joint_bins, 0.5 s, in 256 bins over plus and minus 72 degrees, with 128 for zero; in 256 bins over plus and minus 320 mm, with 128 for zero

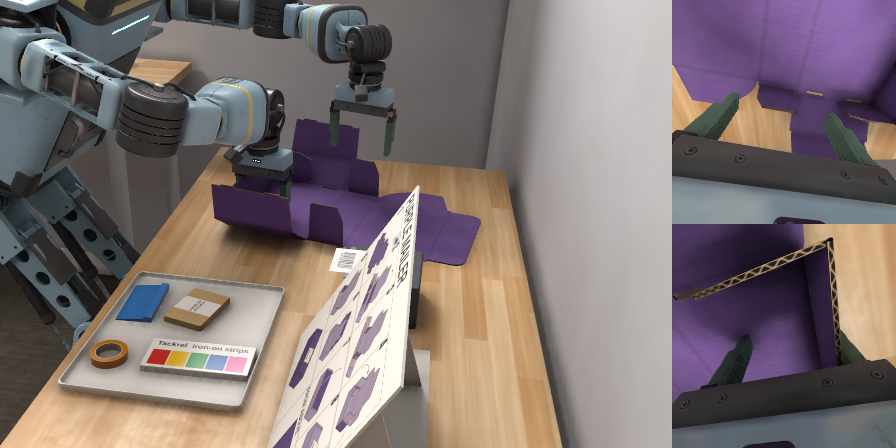R joints 108 29 -97 105 76 -80 -1, 463 -98 13, 3 0 -100, -98 19 -3, 80. L joints 116 2 -87 48 -93 91 -55, 633 35 116, -1 -1 -100, -98 18 1, 104. Torso joints 386. Base. Camera 815 -1403 656, -14 88 -45, 98 18 4

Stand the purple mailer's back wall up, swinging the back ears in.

128 128 128 128 128 128 128 186 128 124 128 119 128 128 123 242 128 128 128 128
